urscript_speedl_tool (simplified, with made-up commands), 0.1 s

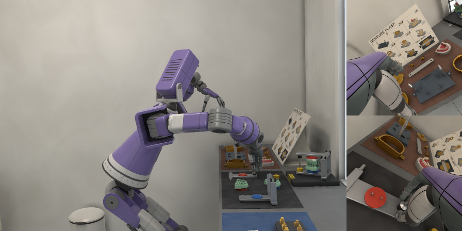R 367 528 1830, 1 100 0, 28 -1 96, 22, tips 15 28 124, 21 66 125, 4 65 125, -12 66 122. L 224 266 2285, 0 100 0, -99 0 11, 96, tips 15 12 123, 21 -106 124, 4 -106 125, -13 -107 122. Base. Camera 558, -1 12 99, 100 6 0

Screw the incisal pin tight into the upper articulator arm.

right: speedl(in_tool([-0.003, -0.008, 0.002, 0.04, 0.02, -1.66]), a=5)
right: rq_move(196)
right: set_thumb([0.000, 0.000, 0.000])
right: set_index([0.000, 0.000, 0.000])
right: set_middle([0.000, 0.000, 0.000])
right: set_ring([0.000, 0.000, 0.000])
left: speedl(in_tool([0.000, 0.000, 0.000, 0.00, 0.00, 0.00]), a=5)
left: rq_move(0)
left: set_thumb([0.000, 0.000, 0.000])
left: set_index([0.000, 0.000, 0.000])
left: set_middle([0.000, 0.000, 0.000])
left: set_ring([0.000, 0.000, 0.000])
set_base([0.000, 0.000, 0.00])
